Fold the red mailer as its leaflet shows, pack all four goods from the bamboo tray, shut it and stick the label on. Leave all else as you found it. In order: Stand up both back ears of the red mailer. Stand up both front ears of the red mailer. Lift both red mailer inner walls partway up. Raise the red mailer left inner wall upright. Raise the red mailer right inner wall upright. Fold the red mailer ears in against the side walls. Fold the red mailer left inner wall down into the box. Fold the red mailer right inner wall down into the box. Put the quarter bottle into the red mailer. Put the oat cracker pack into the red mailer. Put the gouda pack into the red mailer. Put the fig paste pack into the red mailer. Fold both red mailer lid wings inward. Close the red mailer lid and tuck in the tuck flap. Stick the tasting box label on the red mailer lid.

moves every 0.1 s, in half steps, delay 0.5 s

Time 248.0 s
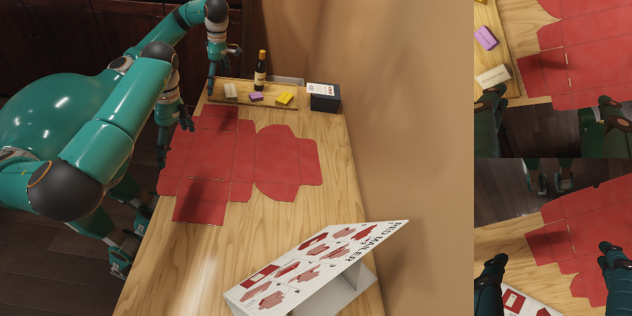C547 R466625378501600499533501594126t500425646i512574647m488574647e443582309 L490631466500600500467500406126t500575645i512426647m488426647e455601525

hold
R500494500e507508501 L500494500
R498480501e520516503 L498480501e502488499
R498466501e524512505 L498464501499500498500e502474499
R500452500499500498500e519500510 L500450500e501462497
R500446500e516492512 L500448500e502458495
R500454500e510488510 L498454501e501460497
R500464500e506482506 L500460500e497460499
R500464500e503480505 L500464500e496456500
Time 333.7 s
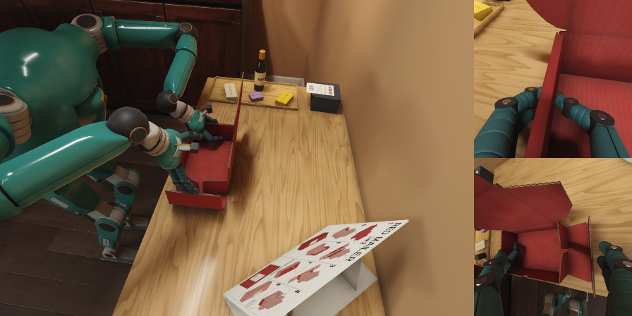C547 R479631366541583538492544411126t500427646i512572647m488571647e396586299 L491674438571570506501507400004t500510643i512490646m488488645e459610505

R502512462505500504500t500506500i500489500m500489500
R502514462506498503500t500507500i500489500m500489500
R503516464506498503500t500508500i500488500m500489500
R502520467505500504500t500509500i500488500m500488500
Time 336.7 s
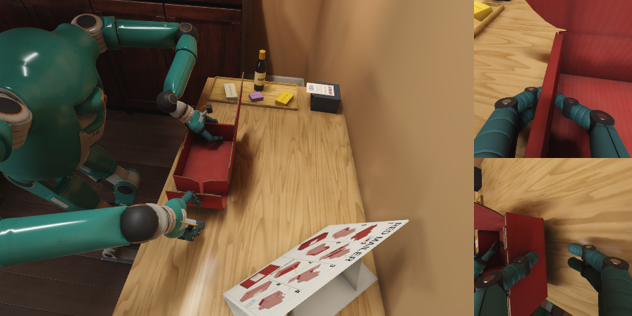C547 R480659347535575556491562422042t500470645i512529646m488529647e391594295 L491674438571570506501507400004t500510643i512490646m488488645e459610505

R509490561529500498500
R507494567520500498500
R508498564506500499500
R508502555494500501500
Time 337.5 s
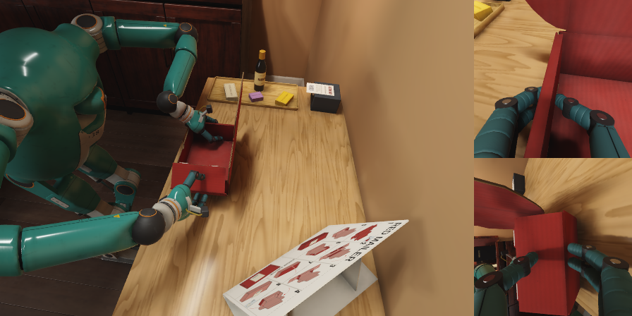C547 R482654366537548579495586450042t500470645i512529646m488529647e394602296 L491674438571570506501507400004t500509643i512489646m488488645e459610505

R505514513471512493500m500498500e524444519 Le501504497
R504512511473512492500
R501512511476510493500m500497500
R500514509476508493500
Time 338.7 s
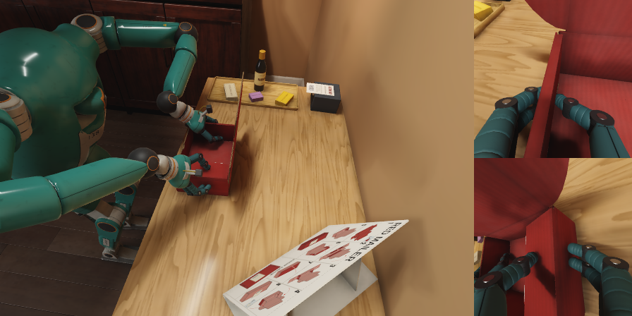C547 R483660379555573539491552415043t500469645i512529646m488530646e407589303 L492674438571570506502507400004t500509643i512489646m488488645e459609505

hold
Rt500502500
R503510498497500499500t500501500i500494500m500498500
R503516498489502497500i500488500
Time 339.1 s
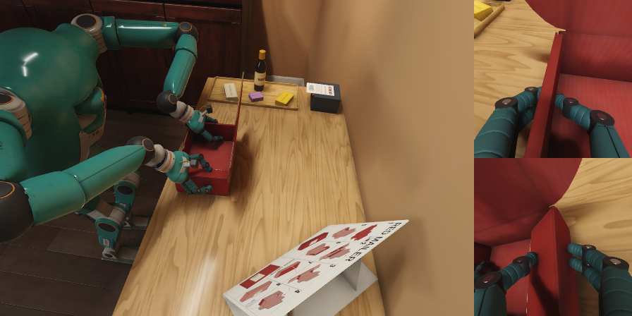C547 R484663380566573520490535407043t500469645i512529646m488530647e414593307 L492674438571570506502507400004t500509643i512489646m488488645e459609505

R503522496481504495500m500499499
R502524492478504494500t500503499i500501500m500497499
R502526492478504494500t500513497i500495498m500491498e527516519
R501528490479502496500t500522493i500489495m500485496e525514520
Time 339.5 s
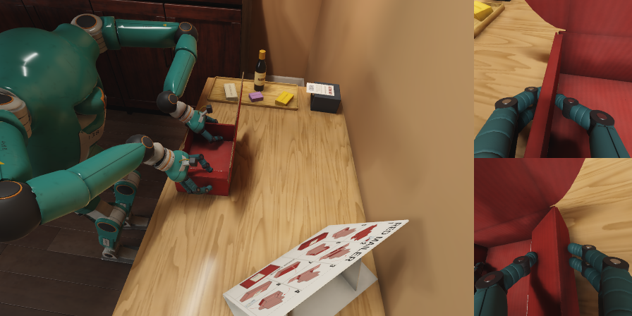C547 R484664380567572518490533406043t500469646i512529646m488530647e415594307 L492674438571570506502507400004t500509643i512489646m488488645e459609505

R499524489481502499500t500523491i500484494m500483495e521510518
R499520489485502502500t500517493
R498520492490500503500t500518493i500486496m500487497
R498522492495500503500i500488497m500489498
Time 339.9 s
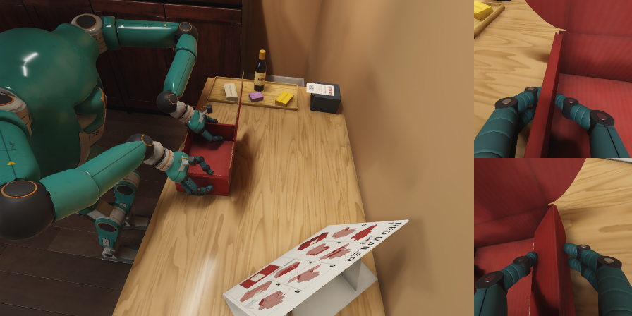C547 R484666380570571509490523403039t500470646i512523647m488529646e419597310 L492674438571570506502507400004t500509643i512489646m488488645e459609505

R497522490t500517494i500488497
R497524490497500502500t500517493i500487496m500489497
R498524492t500517493m500488496
Rt500517493i500487496
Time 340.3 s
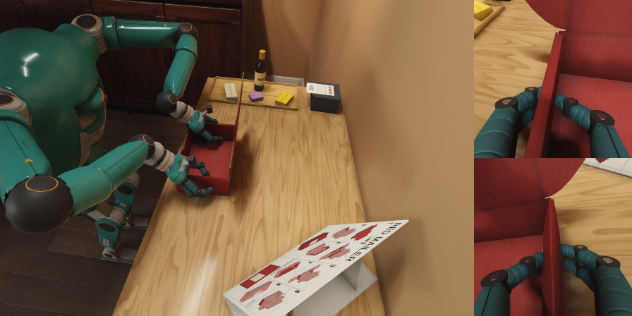C547 R485670378572569499489511401018t500481643i512516644m488518644e424598313 L492674438571570506502507400004t500509643i512489646m488488645e459609505

hold
R497522495
hold
hold
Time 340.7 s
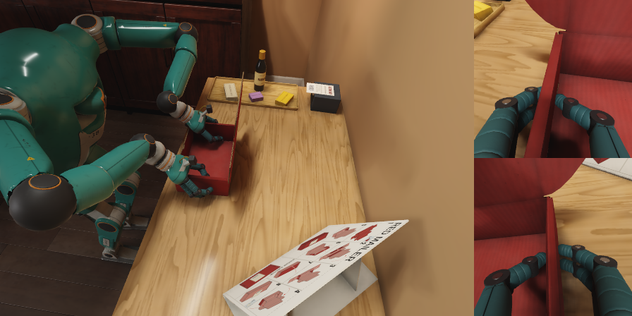C547 R485670378571570497489507401012t500485643i512513644m488515644e425598314 L492674438571570506502507400004t500509643i512489646m488488645e459609505

R497522499499498498500t500514494i500489497m500490498
R498524501497498499500t500511496i500491498m500493499
R498526501496498500500t500508497i500493498m500495499
R499528503493498499500t500505498i500494499m500496499
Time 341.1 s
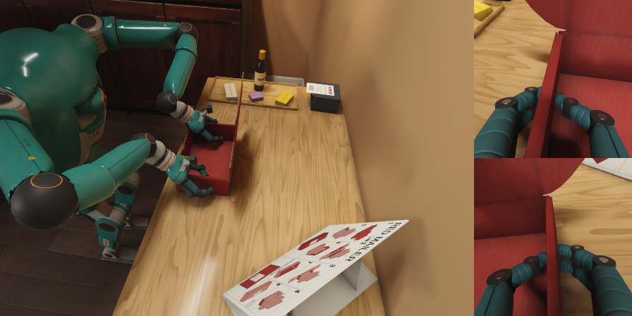C547 R485670377571571496488506401009t500486643i512512644m488514644e425598314 L492674438571570506502507400004t500509643i512489646m488488645e459609505

R499528503490498499500t500503499i500495499m500497499
R499528503490498499500t500501500
R499526503491500496500t500499500i500495498m500498499
R499522503491500496500i500496499m500498500
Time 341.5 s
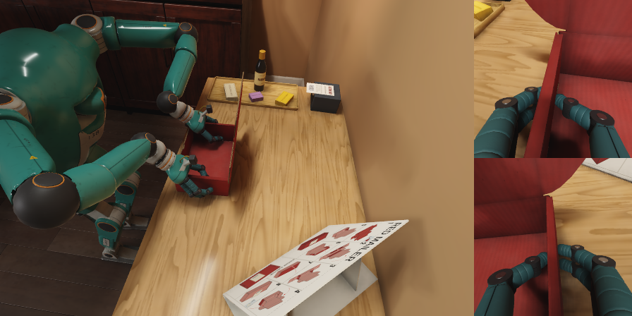C547 R485670377571571495488505401008t500488643i512513645m488514644e426598315 L492674438571570506502507400004t500509643i512489646m488488645e459609505

R500522504491500496500t500502500i500493499m500496500
R502520503490500494500t500502500
R501520502t500501500
hold
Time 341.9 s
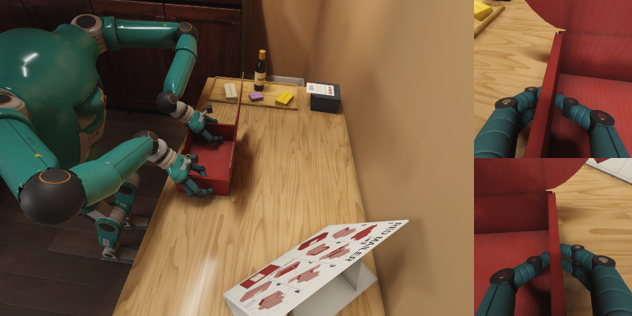C547 R484672378569572491489499401006t500490642i512514645m488514645e428598317 L492674438571570506502507400004t500509643i512489646m488488645e459609505

Ri500492497
hold
Lt500487494i500510496m500510497
R502510499504498495500t500494502i500498499m500501500 L502508503498506501500t500495498i500503499m500503499
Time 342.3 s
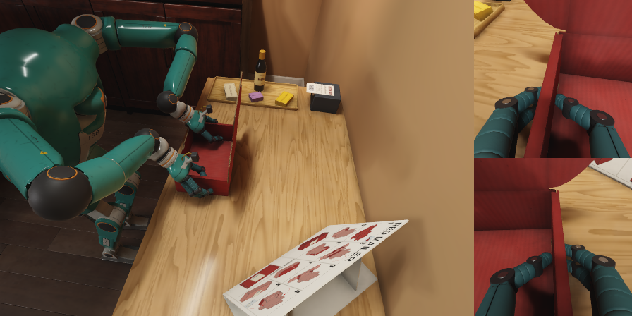C547 R484672378568572488489493401007t500491642i512515647m488515646e430599319 L492674438571570506502507400004t500509643i512489646m488488645e459609505

R502504499509498495500t500485503i500508500m500509501 L502502503494514501500t500501500i500499500m500499500
R502498499511498496500t500479503i500514500m500515501 L502498503491520500500t500502500i500499500m500498500
R502494495510498494500t500483502i500514500m500514501 L500492504489522501500t500504500i500499499m500498499
R501492493509498495500m500509500 L499490507489516501500t500505500i500499499m500499499
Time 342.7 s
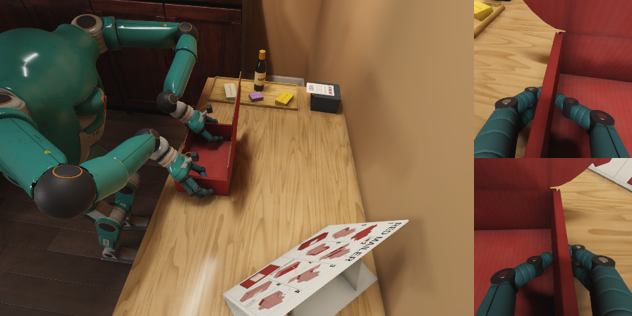C547 R484672378569571486488492401007t500491642i512515647m488515646e431599320 L492674438571570506502507400004t500509643i512489646m488488645e459609505

R502496495508498498500i500504500 L499492507491508500500t500514501i500490498m500490499
R501496497508498498500 L500498504494504501500t500522502i500478498m500479500
R499494498 L501498502494502501500t500528502i500473499m500473500
R500490500 L501492502t500530501i500473500m500472500
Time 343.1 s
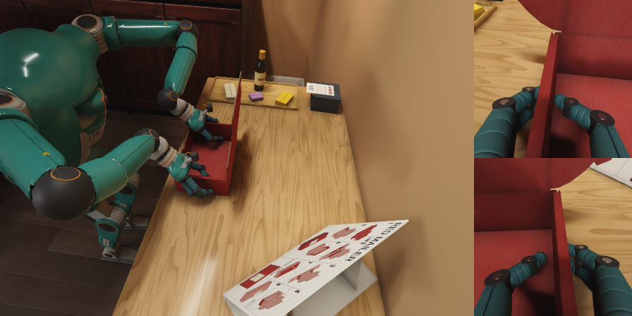C547 R485672379569572489488496401026t500478645i512522647m488522647e429599319 L492674437571570498494504400009t500510643i512484648m488483647e459608509

R499480498e495480496 L498480501498502501500t500529500i500474500m500474500
R489446497499500510500e485450494 L488446502503502510500t500522500i500480500m500480500e498454508
R476412493498500522500e473426488 L475414505506500519500t500512500i500487500e495426507
R464400481501500522500e452424476 L470396512506500519500t500506500e489418513
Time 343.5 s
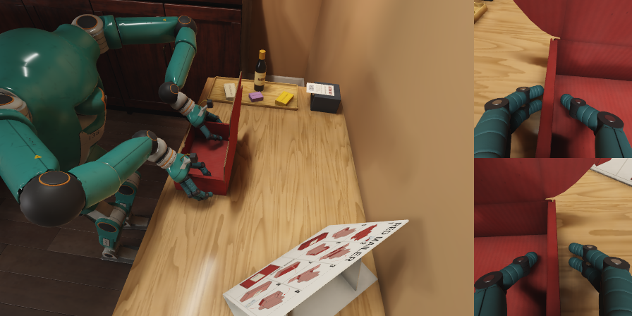C547 R485670378570571493488502401045t500469646i512531647m488531647e426599316 L492672438570571490488498401032t500523644i512475646m488474646e457607515

R459416463503498521500e433440462 L466406526507500517500e484430525
R460436435505498518500e406460447 L467412544504500507500e473440547
R459458413507500512500e383478437 L467420560502500499500e462450564
R456470403508500510500 L468426570500500496500e448456572
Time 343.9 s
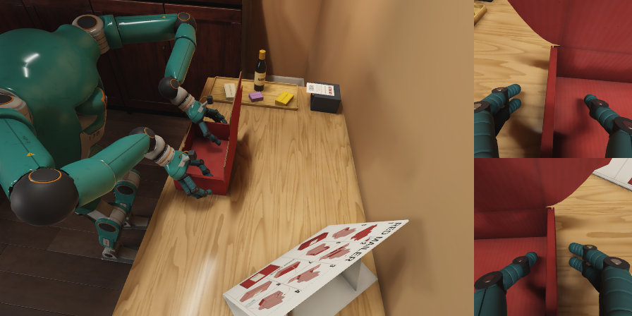C547 R484664377569572494488502401045t500469646i512531647m488531647e425594315 L491666438568573489487497401098t500558646i512443647m488442647e457603517

R455468402509498509500 L469426572500500496500
R456468401510498510500 L474430576500500496500
R456468401510500510500 L481438581500500496500
R457468402509500509500 L499452590500500496500
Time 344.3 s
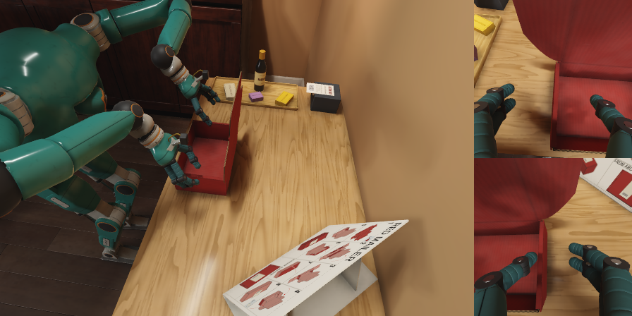C547 R475646369557582496489503401045t500469646i512531647m488531647e410580307 L484645444560580492487500401109t500564646i512437647m488437646e452587522

R458470404508498510500 L517470596500500496500
R457468402508498510500e416518501 L529482601500498496500
R459470410509500509500 L536488601500498496500
R474484446 L535490600500500496500
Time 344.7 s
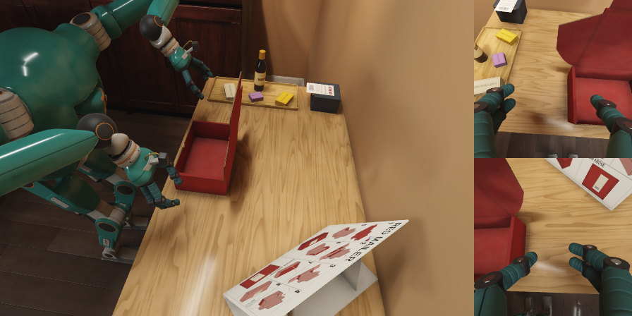C547 R465639349552586502489509401045t500469646i512531647m488531647e382580297 L477629459563577491487500401110t500564646i512437647m488437646e440578539

R491496480 L533490596500500496500
L521494559
L510498522
hold
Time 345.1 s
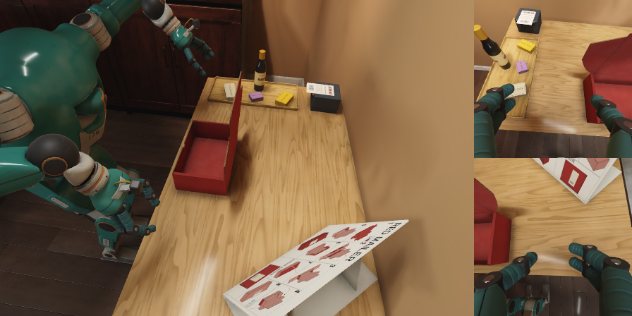C547 R456632328546588509489515402045t500469646i512531647m488531647e360582295 L480621480566575491487500401110t500564646i512437647m488437646e419578556

hold
hold
hold
R500500500
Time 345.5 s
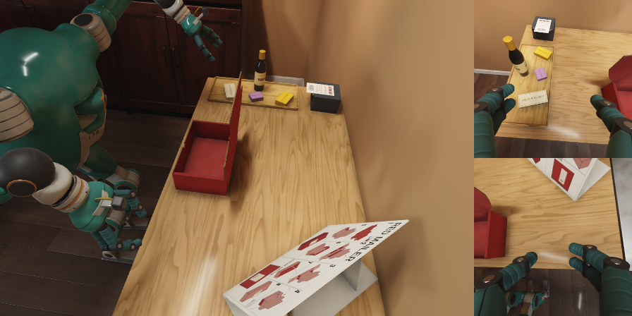C547 R453630321545589511489518402045t500469646i512531647m488531647e355584296 L486619498568573491487500401110t500564646i512437647m488437646e403579564

L497500499
hold
hold
hold
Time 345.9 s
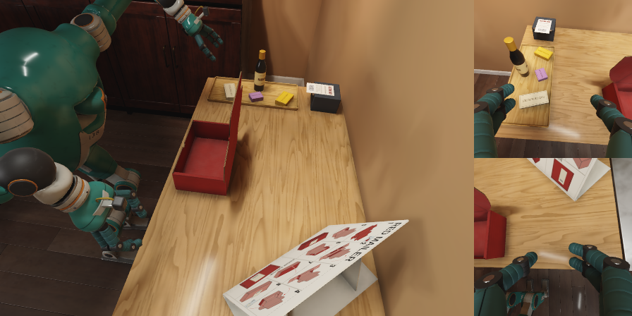C547 R453630321545589511488517402045t500469646i512531647m488531647e355584296 L486619498568573491487500401110t500564646i512437647m488437646e403579564

hold
L496500497 B501503498
L493500495500498500500 B502506496
L490502494 B503509494
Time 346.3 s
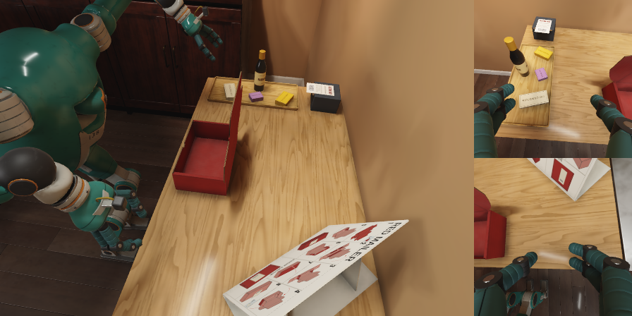C547 R453630321545589511488517402045t500469646i512531647m488531647e355584296 L486619498568573491487500401110t500564646i512437647m488437646e402579564

L487502493500498500500 B503511493
L485500490500496500500 B504512492
L482500487 B504513492
L484500488500498500500 B504514492
L483500491500496500500 B504514492
L485500490 B503512492
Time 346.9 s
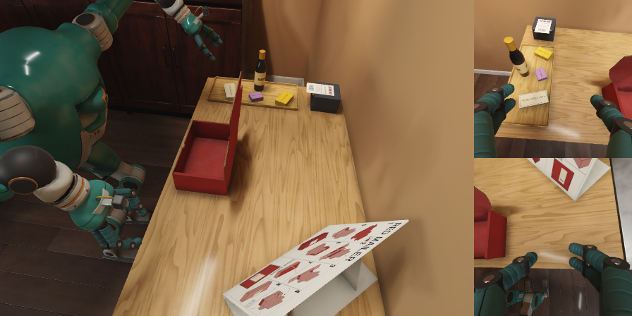C547 R453630322545589510487517402045t500469646i512531647m488531647e354584298 L486619498568573491487500401110t500564646i512437647m488437646e405579565

L488500491500498500500 B503510493
L489500492 B502507495
L493500495 B501505497
hold
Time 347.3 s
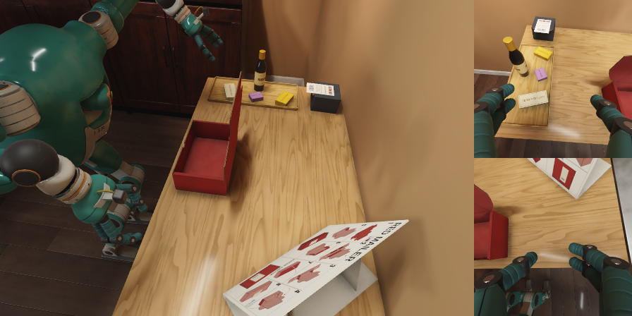C547 R452630325545589509485517403045t500469646i512531647m488531647e353584303 L486619498568573491487500401110t500564646i512437647m488437646e411579569

hold
hold
hold
hold
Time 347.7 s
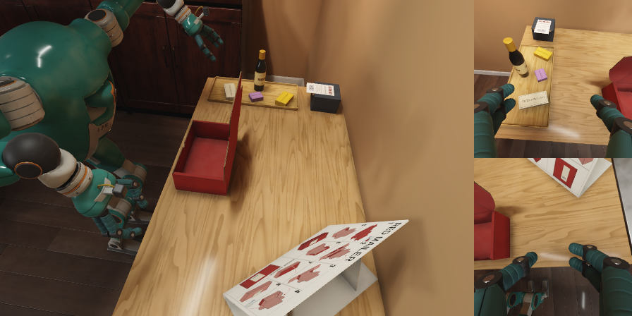C547 R452630327545589508483517403045t500469646i512531647m488531647e352584308 L487619498568573491487500401110t500564646i512437647m488437646e417578572

hold
L521518509502486492500t500491500i500508500m500509500
L539536517503472485500t500488500i500512500m500512500
L547544519505466484500t500491500i500507500m500506500
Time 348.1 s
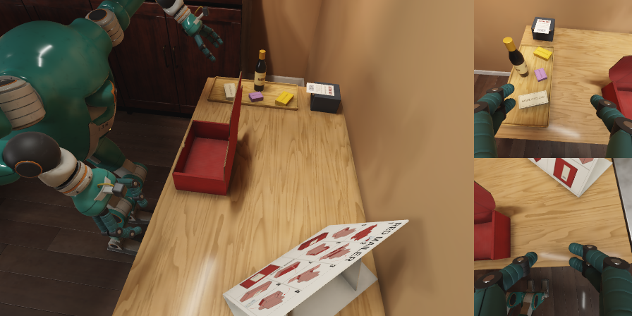C547 R451630328545589508483517403045t500469646i512531647m488531647e352584308 L486619498568573491486500401110t500564646i512437647m488437646e417578572

L548542521505466484500i500503501m500503501
L550544520505466481500t500505500i500503500m500503500
L550544520505466481500t500502500
L550544520505466481500t500498500
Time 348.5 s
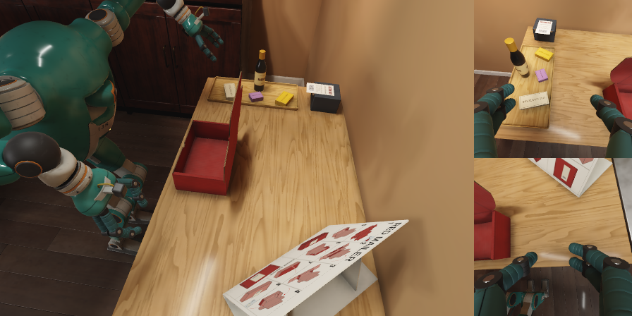C547 R451630328545589508483517403045t500469646i512531647m488531647e352584308 L488620499570571494490501400107t500562646i512438647m488439646e419579572

L549542523505466481500t500497500m500502500
L549544523504466482500t500488500i500508500m500509500
L548544521504466482500t500498499i500501500m500501500e551538456
L550544520506466483500t500496500i500504500m500503500
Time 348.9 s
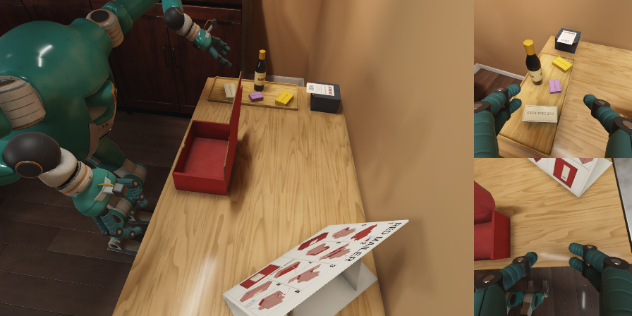C547 R451630328545589508483517403045t500469646i512531647m488531647e352584308 L499630504577562514515504401091t500554646i512446647m488447647e432584566

L546538518505468484500t500503500i500497500m500496500
L527526512503480489500t500502500
hold
L500500500
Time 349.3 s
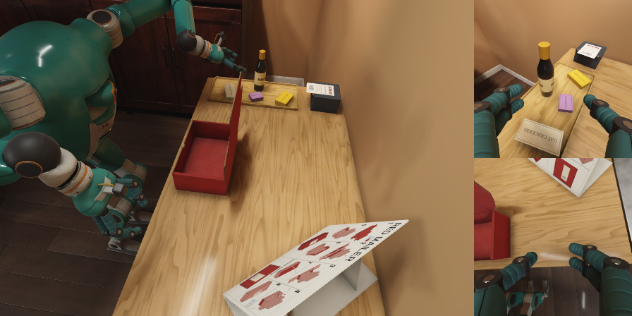C547 R451630328545589508483517403045t500469646i512531647m488531647e352584308 L511640509578550539543502410080t500549646i512452647m488453647e447595556

hold
L504504503t500495500i500504500m500504500
L527526519t500494500i500505500m500505500
L548548537m500505500
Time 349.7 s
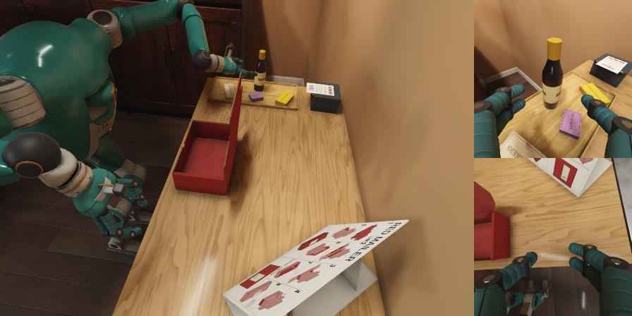C547 R452630328545589508483517403045t500469646i512531647m488531647e352584308 L518647513574541554559500419082t500550646i512451647m488451647e453601550

L553550542i500504500m500504500
L548540537i500503500m500503500
L544528533t500499500
L540522531t500502500i500501500
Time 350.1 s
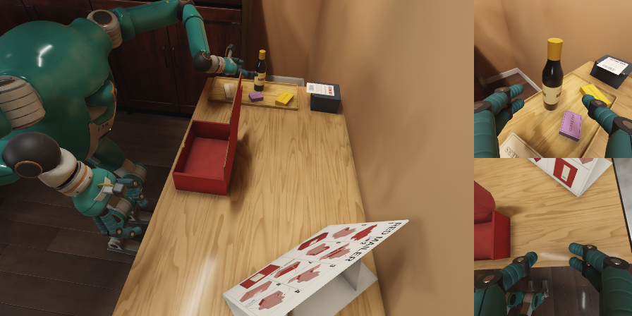C547 R451630328545589508483517403045t500469646i512531647m488531647e352584308 L519647513574540554559500419083t500551646i512451647m488450647e453601549

L524512519t500497500i500504500m500504500
L507504505t500498500i500501500m500501500
Lt500496500i500502500m500502500
Lt500500499i500499500m500499500
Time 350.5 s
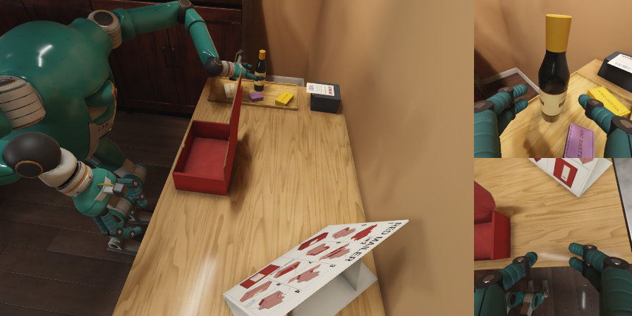C547 R451630328545589508483517403045t500469646i512531647m488531647e352584308 L529656521574540554559500419073t500546646i512456647m488456647e452605550

Lt500496500i500504500m500504500
Lt500495500i500505500m500505500
hold
Lt500495500i500505500m500505500
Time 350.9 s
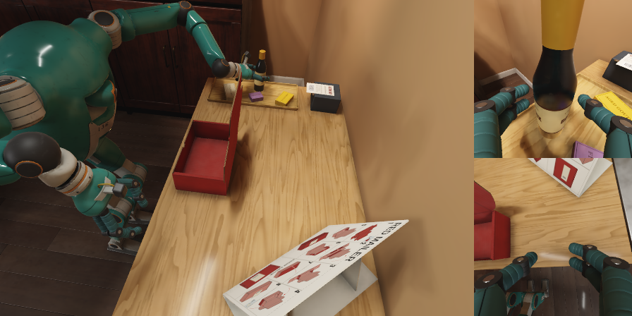C547 R451630328545589508483517403045t500469646i512531647m488531647e352584308 L534660525574540554559500419069t500544646i512458647m488458647e452606550

Lt500495500i500505500m500505500
Lt500495500i500505500m500505500
Lt500495500i500505500m500505500
Lt500495500i500505500m500505500
Lt500495500i500505500m500505500
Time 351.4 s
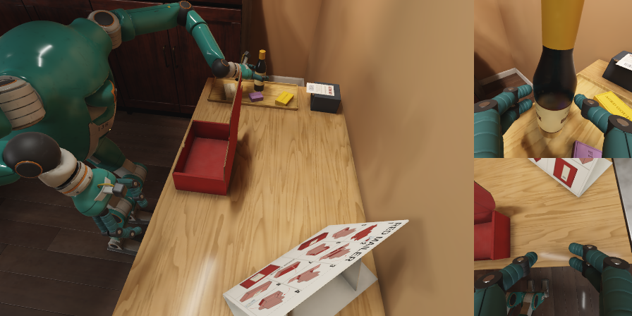C547 R451630328545589508483517403045t500469646i512531647m488531647e352584308 L534660525574540554559500419058t500538646i512463647m488463647e452606550

Lt500495500i500505500m500505500
Lt500499500i500506500m500499500
Li500506500m500499500
Lt500494499i500503499m500505499
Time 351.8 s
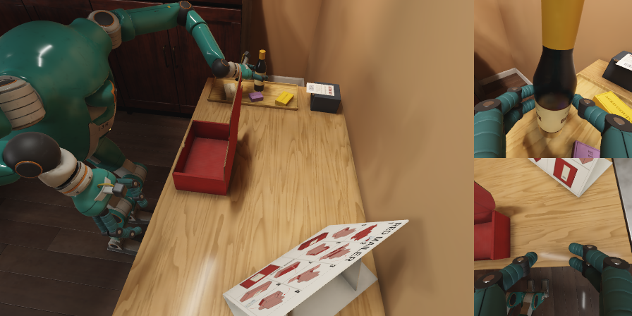C547 R451630328545589508483517403045t500469646i512531647m488531647e352584308 L534660525574540554559500419048t500533646i512468647m488468647e452606550

Lt500484496i500509497m500512497
Lt500476492i500516495m500518495
Lt500475491i500518494m500519495
Li500519494m500520495
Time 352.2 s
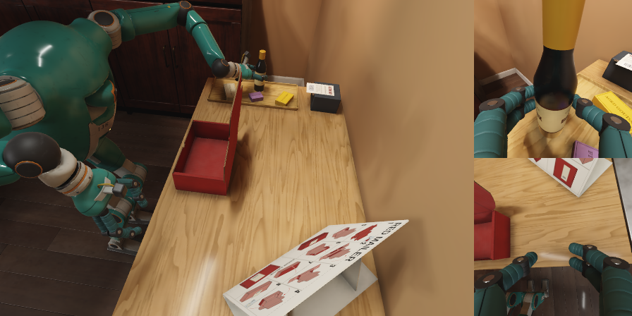C547 R451630328545589508483517403045t500469646i512531647m488531647e352584308 L534659525574540554559500419043t500531646i512473647m488469647e452606550

hold
hold
L495470496
L487442489498500501500
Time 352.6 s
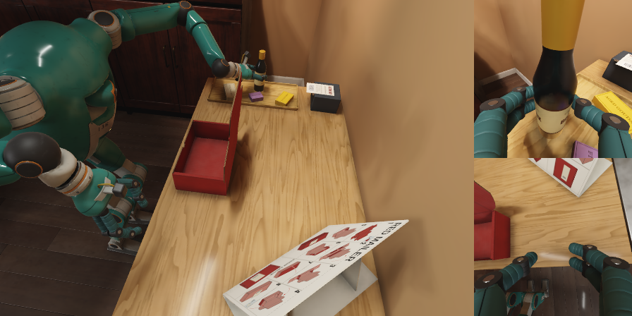C547 R451630328545589508483517403045t500469646i512531647m488531647e352584308 L534660525574540554559500419039t500528645i512474647m488471646e452606550

L478426478494498501500
L464434465487496505500e497462502
L455448447478494510500e501466497
L448470435471492514500e508480489
L442482429467490514500e509488488
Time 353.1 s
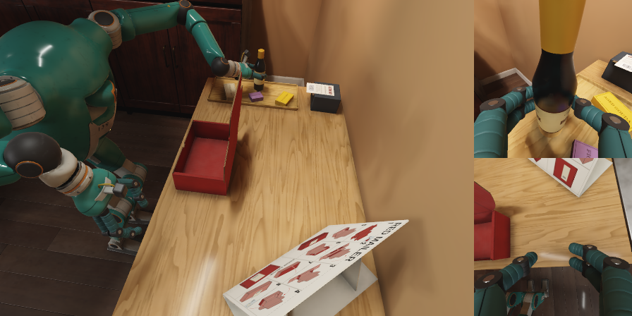C547 R452630328545589508483517403045t500469646i512531647m488531647e352584308 L534656524574541554559500419038t500528645i512474646m488471647e452605551

L444482428465490515500e510488485
L442484429465490515500e510490485
L443484431465490515500e511490483
L443484431468490516500
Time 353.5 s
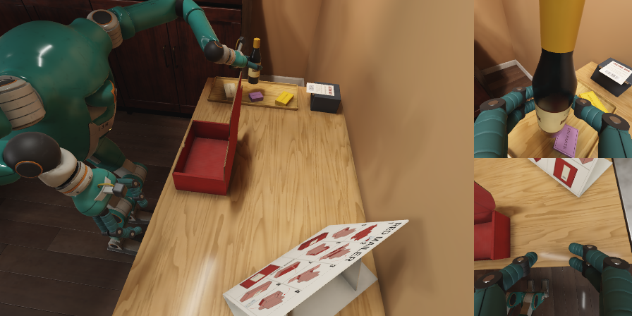C547 R451630328545589508483517403045t500469646i512531647m488531647e352584308 L525644515569551551562494422038t500528645i512474646m488471647e451598552

L444482428466490517500
L443484431466490517500
L442484429465490515500
L449486428467490514500
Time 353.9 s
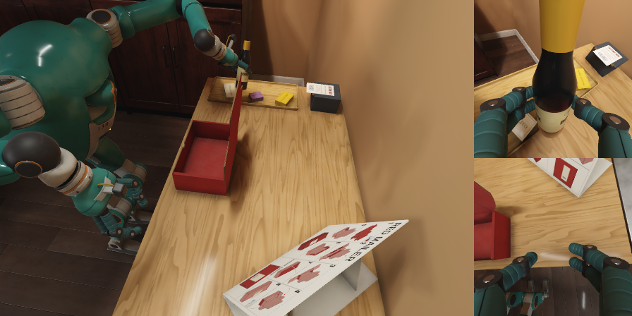C547 R451630328545589508483517403045t500469646i512531647m488531647e352583308 L513641500560570540569481430038t500528645i512474646m488471647e453595548

L452490422467492514500
L457494414467492514500
L462498407466490517500e522508461
L471502402468490516500
